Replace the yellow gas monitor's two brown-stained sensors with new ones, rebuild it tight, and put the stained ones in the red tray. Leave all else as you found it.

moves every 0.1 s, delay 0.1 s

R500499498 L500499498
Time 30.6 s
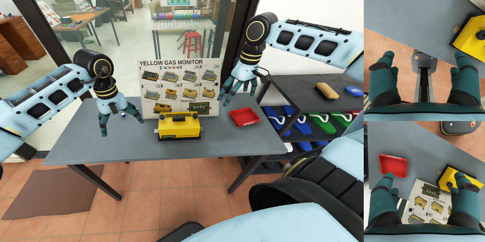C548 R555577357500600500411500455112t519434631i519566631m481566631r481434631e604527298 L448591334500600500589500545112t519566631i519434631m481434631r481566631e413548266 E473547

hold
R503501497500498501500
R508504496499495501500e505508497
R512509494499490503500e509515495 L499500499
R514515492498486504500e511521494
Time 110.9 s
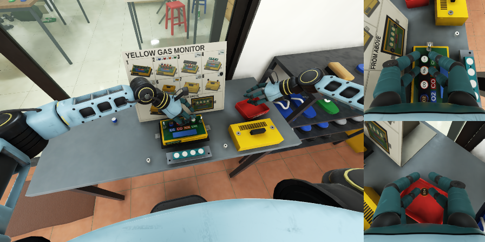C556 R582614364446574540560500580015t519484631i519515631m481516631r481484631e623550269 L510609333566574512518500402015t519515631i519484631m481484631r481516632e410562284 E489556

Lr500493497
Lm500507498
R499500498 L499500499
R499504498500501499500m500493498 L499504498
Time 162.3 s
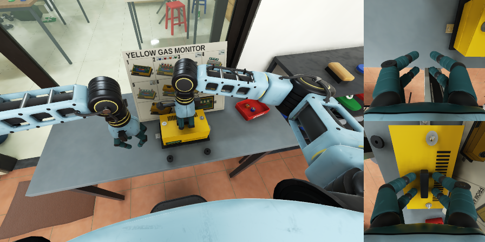C556 R504609326500600502482498598030t518477630i519523631m481523631r481477631e579561310 L460607304500600500598500518020t519518631i519482631m481482631r481518631e391544271 E489556

R502482498501497500500
R504473495500493500500
R510473490500483500500e508486500 L503499498
R517480483499469500500e518488496 L509499496
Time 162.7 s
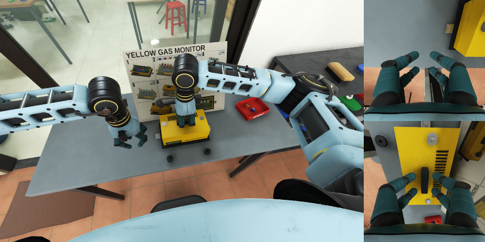C556 R505605325500600503479497598030t518477630i519523631m481523631r481477631e580559311 L460607304500600500598500518020t519518631i519482631m481482631r481518631e391544271 E489556

R525489476499456500500 L521500493
R530495471499447499500 L535502489
R533501468499442499500 L548508486
R534507467499440498500 L556516483e543506533
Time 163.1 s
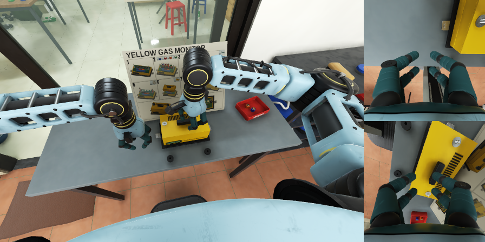C556 R511599319498600502441497580030t518477630i519523631m481523631r481477631e588556308 L466607302500600500598500518021t519518631i519482631m481482631r481518631e395545275 E489556

R533518468499441498500 L555523483
R531532469499443498500 L549526484
R527540473499450499500 L538524488
R521541477499460499500 L525520491
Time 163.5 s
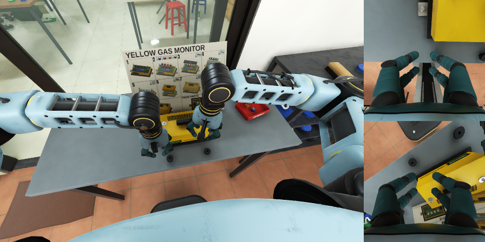C556 R522604308499600501403499525030t518477630i519523631m481523631r481477631e598557302 L483613297499600500598501518021t519518631i519482631m481482631r481518631e409547285 E489556

R515535483499472499500 L514515494
R509527488500482499500 L506511497
R505518493500490499500 L502507498
R502512496
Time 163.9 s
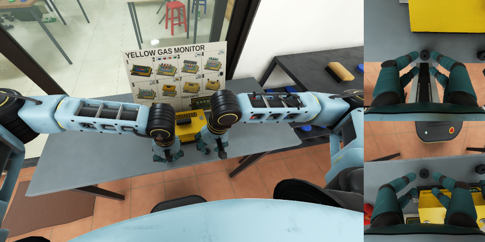C556 R528617302500600500401500486030t518477630i519523631m481523631r481477631e604560296 L490619295500600500598500518021t519518631i519482631m481482631r481518631e415551288 E489556

hold
R500503499
R499501499500500500500
R499500499
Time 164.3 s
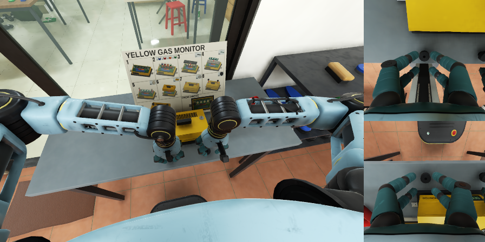C556 R529620302500600500402500482030t518477630i519523631m481523631r481477631e605561295 L490620295500600500598500518021t519518631i519482631m481482631r481518631e415551288 E489556

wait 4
L499500499
R499499499
hold
hold
R498504500t500503500i500496500m500496500r500504500e499499502 L500504500
R497509500e496501503 L499509500
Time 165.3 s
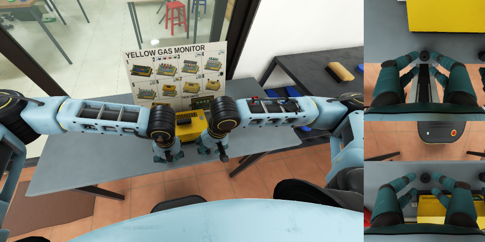C556 R529620302500600500402500482030t518477630i519523631m481523631r481477631e604561295 L490620295500600500598500518021t519518631i519482631m481482631r481518631e415551288 E489556

R497515500t500503500i500496500m500496500 L499515500
R498517500t500503500r500503500 L499517500
R500516500i500494499m500494499r500505499 L500516499
R500513499i500499500m500499500r500502500 L500512499
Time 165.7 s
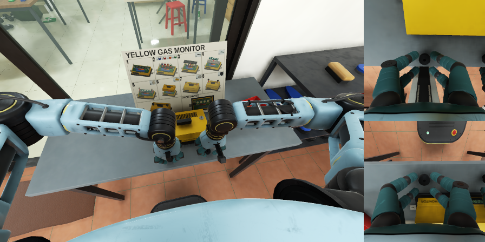C556 R528624302500600500402500482023t518480630i519519631m481519631r481480631e603562296 L490624295500600500598500518021t519518631i519482631m481482631r481518631e416553288 E489556

R500508499t500504499i500492498m500492498r500507498 L500508499
R499505499t500499500i500501500m500501500r500499500 L499505499
Rt500504499i500493498m500493498r500507498 L499503499
Rt500499501i500504501m500504501r500497501
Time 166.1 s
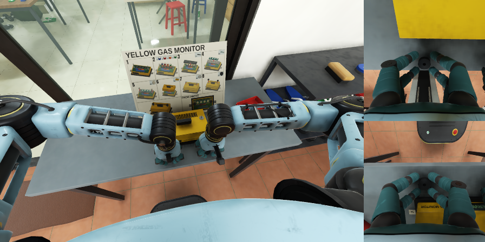C556 R528628302500600500402500482015t518483630i519514630m481514630r481485630e603564296 L490628295500600500598500518021t519518631i519482631m481482631r481518631e416555288 E489556

hold
hold
Rt500504501i500497501m500497501r500502501 Lt500494500i500505500m500505500r500495500
Ri500496501m500496501
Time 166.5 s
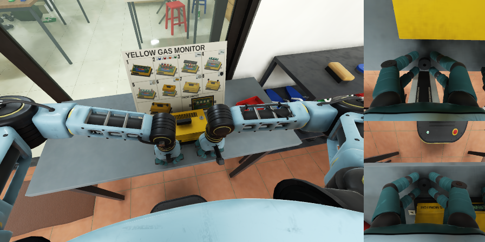C556 R528628302500600500402500482018t518482631i519517631m481517631r481483630e603564296 L490628295500600500598500518021t519518631i519482631m481482631r481518631e416555288 E489556

Rt500505500i500496500 Lt500494500r500495500
Rt500506500i500495500m500495500r500504500 Lt500494500i500505500m500505500r500495500
Rt500506500i500495500m500494500r500505500 Lt500494500i500505500m500505500r500495500
Rt500505500i500495500m500494500 Lt500494500m500505500r500495500
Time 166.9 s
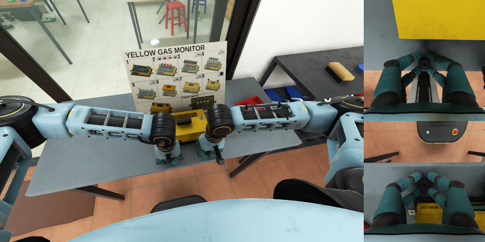C556 R528628302500600500402500482009t518488631i519513631m481513631r481486631e603564296 L490628295500600500598500518009t519512632i519487631m481487631r481513631e416555288 E489556

Rt500506500i500495500m500494500r500505500 Lt500495499i500505500m500505500r500495500
Ri500495500m500495500r500505500 Li500505500m500505500r500495500
Ri500495500 Li500505500m500505500r500496500
Rt500502499i500498499m500497499r500501500 Lt500497499i500503499m500503499r500497499
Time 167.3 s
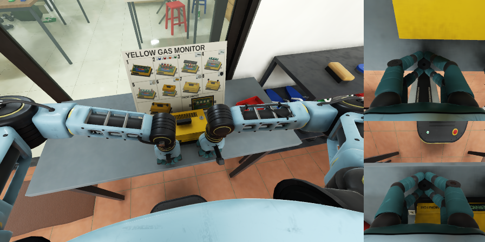C556 R528628302500600500402500482000t518493632i519508632m481507632r481492631e603564296 L490628295500600500598500518000t519506631i519492631m481492631r481508631e416555288 E489556

Rt500505497i500493496m500492496r500506497 Lt500493497i500508496m500508496r500492496
R500500499t500509496i500488494m500487494r500510495 Lt500492497i500510495m500510495r500490495
R500499499t500510495i500486493m500486493r500512494 L500499499
R500493499 L500494499
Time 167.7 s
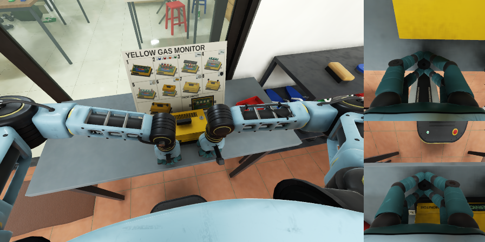C556 R528628302500600500402500482000t518495631i519507631m481505631r481493631e603564296 L490628295500600500598500518000t519505631i519493631m481494631r481506631e416555288 E489556

R500485499500498500500r500512494 L500487500
R499471503500491500500 L499475502i500509496m500508496
R498458507500482500500 L498463506
R496447514500468500500 L497451513
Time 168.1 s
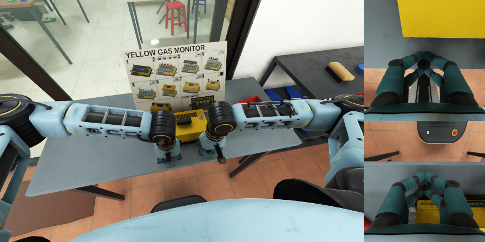C556 R528624302500600500402500479000t518495631i519507631m481505631r481493631e604562296 L490625295500600500598500518000t519504631i519493631m481494631r481506631e416554288 E489556

R495442519500456499500 L496444520i500510495m500510495r500490495
R495448524500446499500 L494446530t500492496i500512494m500511494r500489494
R494459527500441499500 L492453538t500491496i500513494m500512494r500488494
R494473528500438500500e489485510 L490468548
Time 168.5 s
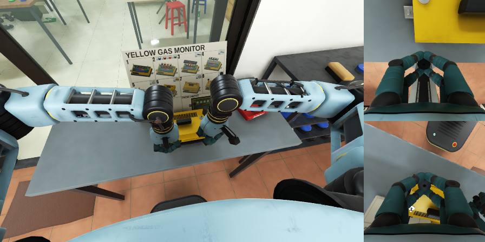C556 R527606308500600500420500440000t518495631i519507631m481505631r481493630e602555299 L489608302500600500598500518000t519504631i519493631m481494631r481506631e414546288 E489556

R494483528500437500500 L489482554
R494491528500437500500 L490495550
R495496528500437500500 L491504540r500490495
R495499527501437500500 L494510525
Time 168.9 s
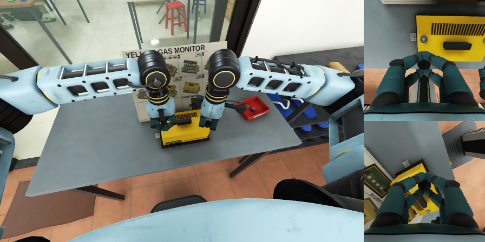C556 R525599318500600499480499402000t518495631i519507631m481505631r481493630e599551302 L486599318500600499598500518000t519502630i519495630m481497629r481503630e416542289 E489556

R495500527501438500500 L496513513
R495502526501440500500 L498512505
R495504524501446500500 L499509501
R496509517501460500500e494500504 Lt499497498i500507497m500506498r500494497
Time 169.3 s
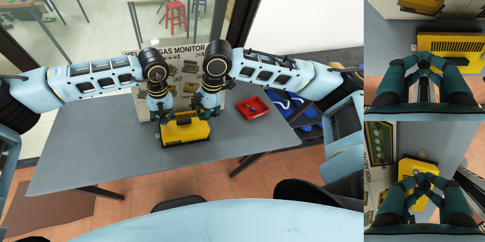C556 R524599327500600499549499413000t518495631i519507631m481505631r481493630e596552304 L485603325500600499598500518000t519501630i519495630m481497629r481503630e417544289 E489556

R498513510501475500500
R499513503
R499510500
hold
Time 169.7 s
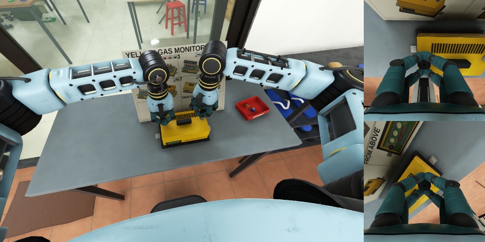C556 R523603332501600500578499437000t518495631i519507631m481505631r481493630e594552305 L485604325500600500598500518000t519502630i519496630m481497630r481503630e417545289 E489556

R499502499
hold
hold
R500502499 L499502499500501500500
R500504499 L499505499
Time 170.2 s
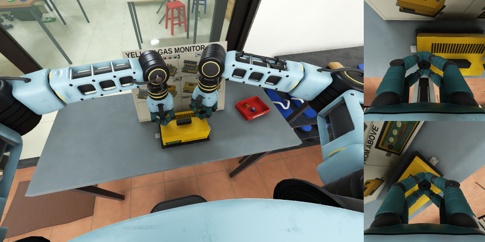C556 R523604332500600500578500437000t518495631i519507631m481505631r481493630e594553305 L485604325500600500598500518000t519502630i519496630m481497630r481503630e417545289 E489556

R500506499 L499506499
R500505499 L499506498
R500503499
hold
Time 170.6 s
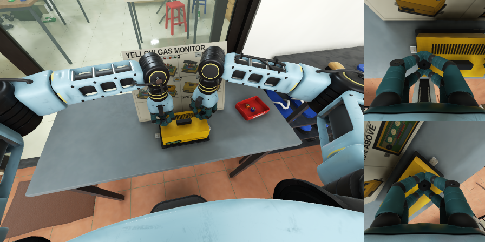C556 R523606332500600500578500437000t518495631i519507631m481505631r481493630e594553305 L485606325500600500599500517000t519502630i519496630m481497630r481503630e417546289 E489556

hold
hold
R500500499500501500500t500510495i500484492m500485492r500514493 L500499499500499500500t499495498i500508496m500507496r500492496
R500500499500502500500m500484492 L500499499500497500500r500491496
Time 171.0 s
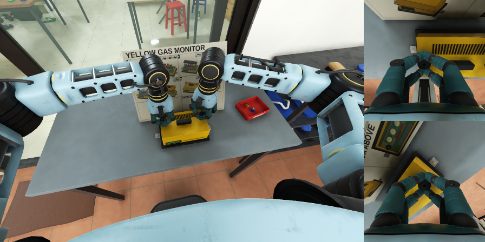C556 R523606332500600500578500437000t518495631i519507631m481505631r481493630e594553305 L485607325500600500599500517000t519502630i519496630m481497630r481503630e417546289 E489556

R499501499500505500500t500511495r500515493 L500499499500494500500i500509496m500508496
R499501499500510500500 L500500499500491500500i500509495
R499501499500518500500 L499500499500487500500
R500501499500528500500 L499500499500483500500m500508496
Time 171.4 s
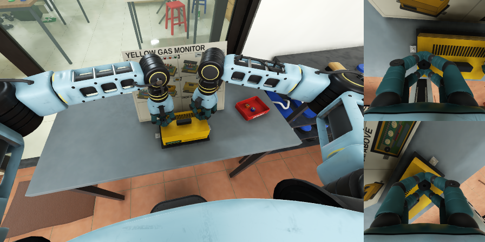C556 R523607332500600500573500432000t519496631i519507631m481505631r481493631e594554305 L485607325500600500597500524000t519502630i519495630m481497630r481503630e417546289 E489556

R500501499500544500500t500507496i500488494m500489494r500510495 L499499499500475500500i500509496
R500501499500559500500t500508496i500486493m500487493r500512494 L500499499500468500500
R500500499501568500500t500508496i500487493m500488493r500511494 L500499499500462500500t500494497i500510495r500490495
R500500499501572500500t500508496i500486493m500486493r500512494e500500500 L500500499500460501500t500493497i500511494m500510495r500489494
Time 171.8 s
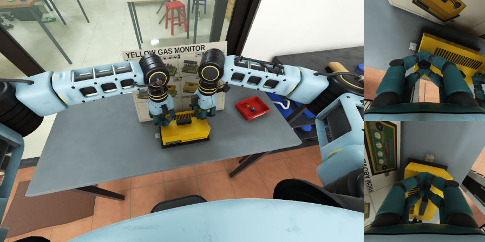C556 R523607332500600500529500404000t519498630i519504630m481503630r481496629e594555305 L485607325500600500586500551000t519502630i519495630m481497630r481503630e417546289 E489556

R499500500500573500500 L499500499500460501500t499492496i500513493m500512494r500487493
R499500500500574500500 L499500499500460501500t499492496i500514493m500513493
R499500499500574500500 L499499499500460500500
R499500499500574500500m500485492 L500499499501460500500e501497501
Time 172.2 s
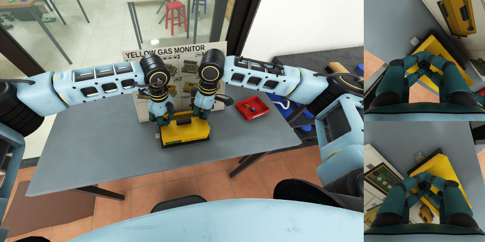C556 R523608333500600500448500415000t519498630i519504630m481503631r481497629e594555305 L484607325499600500553501585000t519501630i519495630m481497630r481503630e417546289 E489556

R499500499500573500500 L500499499501460500500
R499500499500573500500 L500500499500460500500t499491496
R500500500500573500500 L499500499500460500500
R500500500500574500500e499502500 L499500499500460500500t499493496i500513493m500510494
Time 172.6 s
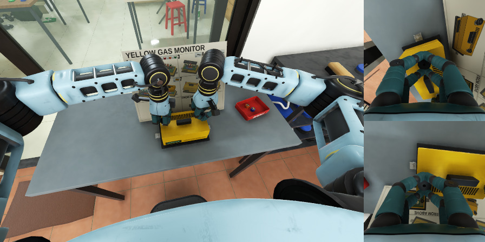C556 R523608332500600500402500483000t520498630i519504630m481503630r481496630e594557305 L485607325500600500510500600000t519501630i519495630m481498629r481504631e417545289 E489556

R500500500500574500500t499509496 L499499499500460500500t499491495i500515492m500512494r500485492
R500500499500574500500 L500499499500460500500
R500500499500573500500 L500500499500460500500t499492496
R499500499500573500500 L500500499500460500500t499491496
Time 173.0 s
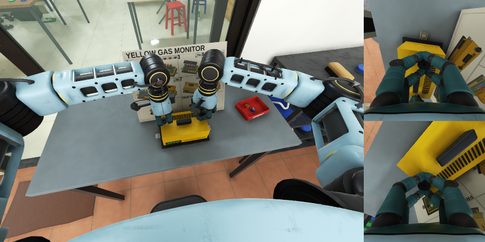C556 R523608333500600500422500563000t519498630i519504630m481503630r481496630e594558304 L485607325500600500464500593000t519501630i519495631m481498630r481504631e417546289 E489556

R499500499500573500500e499503500 L500500499500460500500t499494496i500513493m500510494r500487493
R499500499500574500500 L500499499500460500500t499494497i500512494m500509495r500488494
R499500499501574500500 L499499499500460500500t499491495i500515492m500512493r500485492
R499500499501574500500 L499499499500460500500t499492496
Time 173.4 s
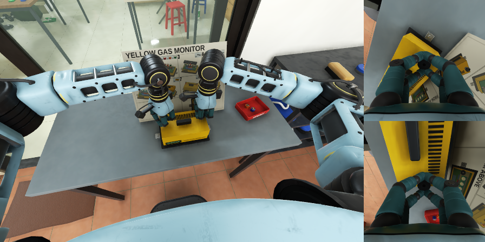C556 R523608332500600500496500600000t519497630i519504630m481502630r481496630e593560304 L485607325500600500426500567000t519502630i519495630m481497629r481504631e417546289 E489556

R499500499500573500500 L499500499500460500500t500491496
R499500499500573500500e499504500 L499500499500460500500
R499500500500573500500 L499500499501460500500
R499499500500572500500 L499499499501461500500
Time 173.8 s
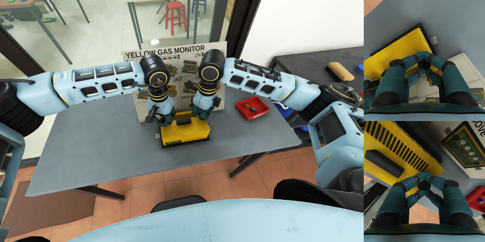C556 R523608332500600500572500569000t519497630i519504630m481503630r481496630e593562304 L485607325500600499404500526000t520501630i519495630m481497629r481504631e417546289 E489556

R499500500500562500500 L499499499500467500500
R499500500500550500500 L499499499500473500500
R499500500501534499500t499508496r500511494 L500500499500482500500
R499499500501521499500 L500500499500488500500
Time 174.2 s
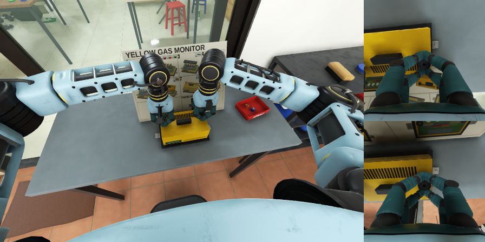C556 R523608332500600500600500507000t519498630i519504630m481503631r481497629e593563304 L484606325500600500401500489000t520501630i519494631m481498629r481504631e417546290 E489556

R499500500501511500500
Rt499509496r500512494
R500500500500501500500
hold
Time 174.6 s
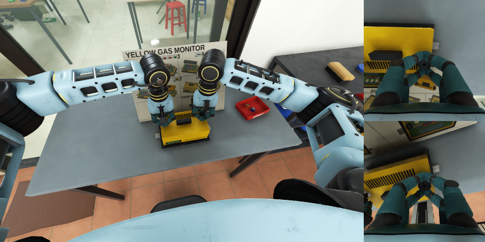C556 R523608332500600500600500493000t519498630i519505631m481503631r481497629e593564304 L485606325500600500402500481000t520501630i519494630m481498629r481505631e417546290 E489556

Rt500507496i500487493m500488493r500510495 Lt499491495
Ri500488494m500489494r500509495
Rt500505497i500490495m500491495r500507496
R499499500500498500500t499498499i500498498m500499498r500500499 L499500499500501500500
